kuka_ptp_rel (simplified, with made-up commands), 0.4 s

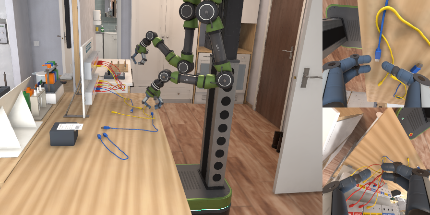R joints 34 -6 136 11 -87 -163, 423 -368 1033, 22 26 -94, -76 64 0, 20, tips 0 -19 130, 12 18 131, -12 18 131. L joints -19 -26 120 -2 -54 -156, 343 99 843, -4 -22 -97, 100 -2 -4, 21, tips 0 20 130, 12 -18 130, -12 -18 131. Torso joints 688. Base. Camera 528 1843 1429, -13 -94 -31, -99 12 5

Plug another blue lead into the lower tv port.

L: PTP_REL {A1 0.60, A2 0.50, A3 -3.88, A4 0.41, A5 3.40, A6 -0.63}
L: GRIP(21.3)
